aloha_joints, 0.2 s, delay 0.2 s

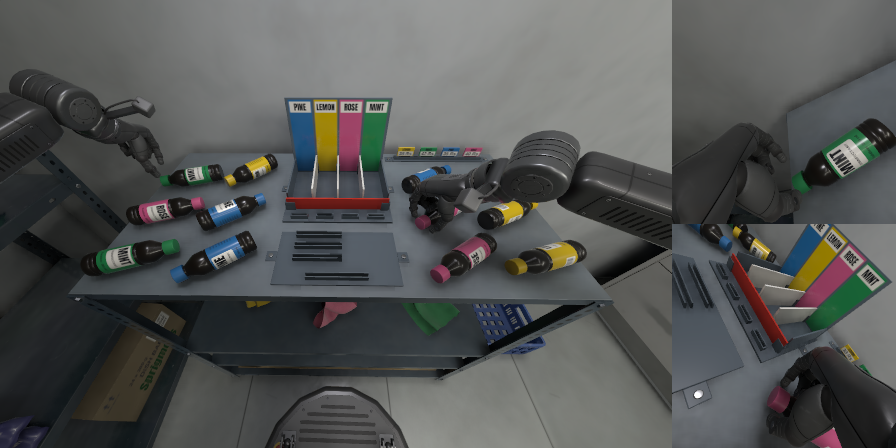R joints 103 61 -89 118 78 -59 28, 486 -181 930, 3 2 -100, 83 56 3, 23, tips 15 20 124, 16 73 125, 6 44 74, -10 40 66, -22 39 60. L joints 106 62 -89 75 71 -67 34, 624 473 968, 3 1 -100, -95 -31 -4, 24, tips 15 -20 124, 15 -74 125, 6 -43 74, -10 -41 66, -21 -39 60. Torso joints 207. Base. Head 2 40. Camera 142 3 1291, 67 2 -74, 3 -100 0
[1.858, 1.078, -1.552, 1.310, 1.233, -1.161, 0.593, 0.25, 0.015, -0.020, 0.124, 0.015, -0.074, 0.125, 0.006, -0.043, 0.074, -0.010, -0.041, 0.066, -0.021, -0.039, 0.060, 1.797, 1.066, -1.548, 2.066, 1.365, -1.024, 0.487, 0.24, 0.015, 0.020, 0.124, 0.016, 0.073, 0.125, 0.006, 0.044, 0.074, -0.010, 0.040, 0.066, -0.022, 0.039, 0.060, 0.207, 0.000, 0.000, 0.000, 0.027, 0.703]

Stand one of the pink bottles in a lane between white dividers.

[1.839, 1.084, -1.555, 1.320, 1.225, -1.143, 0.605, 0.25, 0.015, -0.020, 0.124, 0.015, -0.073, 0.125, 0.006, -0.044, 0.074, -0.010, -0.041, 0.066, -0.021, -0.040, 0.059, 1.794, 1.064, -1.549, 2.068, 1.359, -1.022, 0.492, 0.17, 0.015, 0.025, 0.124, 0.016, 0.069, 0.125, 0.006, 0.044, 0.074, -0.010, 0.040, 0.066, -0.021, 0.039, 0.060, 0.207, 0.000, 0.000, 0.000, 0.027, 0.702]
